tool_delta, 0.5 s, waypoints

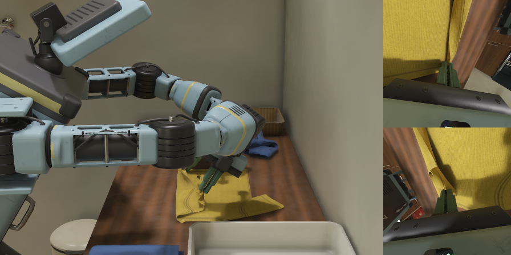R 26 592 1365, -52 85 2, 85 52 -3, 4. L -25 627 1603, -64 77 2, -77 -64 2, 3. Base. Camera 649, 0 30 95, 100 2 0

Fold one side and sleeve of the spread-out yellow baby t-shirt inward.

R500503501501500500501 L500499500499500500497
